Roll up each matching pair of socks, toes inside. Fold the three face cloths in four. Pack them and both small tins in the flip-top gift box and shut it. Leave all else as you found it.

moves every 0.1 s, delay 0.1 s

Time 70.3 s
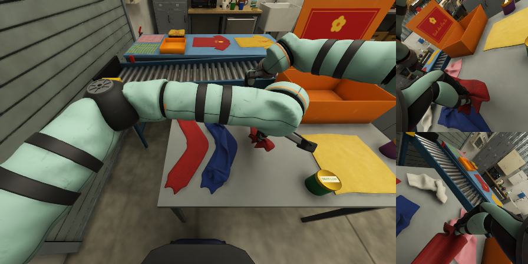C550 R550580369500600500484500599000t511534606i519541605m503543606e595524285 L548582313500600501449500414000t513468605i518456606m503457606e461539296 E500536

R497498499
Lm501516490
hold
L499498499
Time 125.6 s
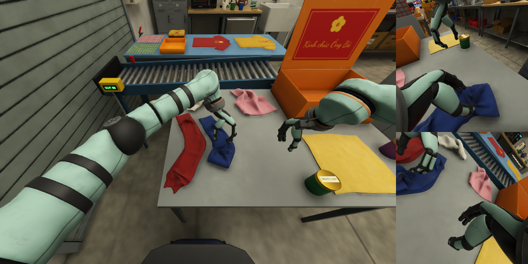C550 R573592313500595469500531595040t513513604i518566605m503565605e621517252 L522600324480586453402478501036t513485605i518437605m504436605e455561297 E500536

L480490496507492503500
L474490495508490504500
L467491493508489505500
L462491492507488505500
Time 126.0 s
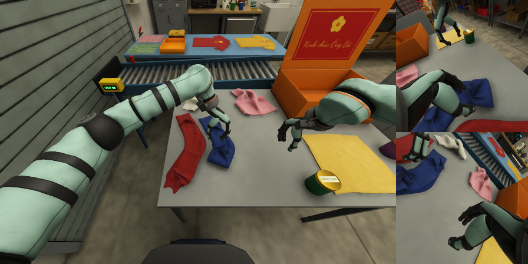C550 R573592313500595469500531595040t513513604i518566605m503565605e621517252 L514596323481590462404474486036t513485605i518437605m504436605e440560298 E500536

L458491492506487506500
L456492492506487506500
L454493492507486506500
L454493492506486507500
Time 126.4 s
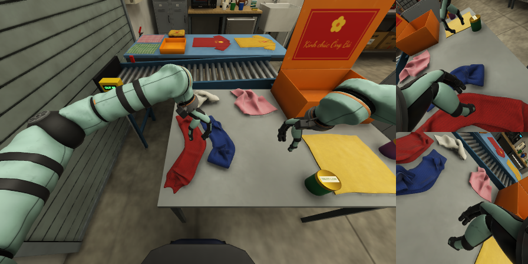C550 R573592313500595469500531595040t513513604i518566605m503565605e621517252 L497593320481593469411470465036t513485605i518437605m504436605e419556296 E500536

L455493493505487507500e464490484
L457493493505488506500
L461494494504489505500
L466495494503490505500
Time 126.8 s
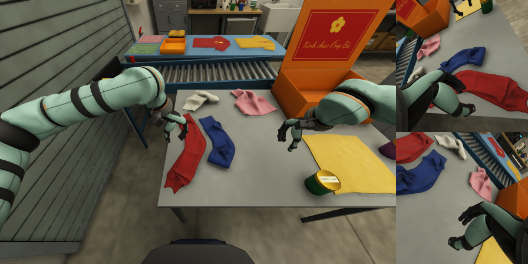C550 R573592313500595469500531595040t513513604i518566605m503565605e621517253 L480591318479594473422467447036t513485605i518437605m504436605e401551288 E500536

L473496496503492504500
L480497497503495503500
L489497498501497502500
hold
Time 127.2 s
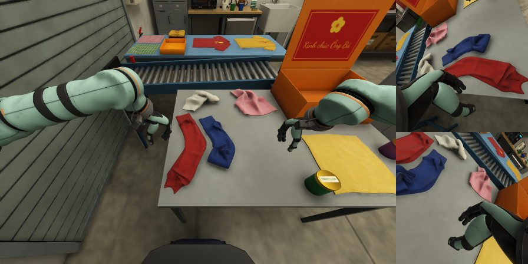C550 R573592313500595469500531595040t513513604i518566605m503565605e621517253 L466590316476594476432467434036t513485605i518437605m504436605e392548282 E500536

L499498499
hold
R498498498t500502500i500498500m500497500
R487499496503503499500t500504500m500498500
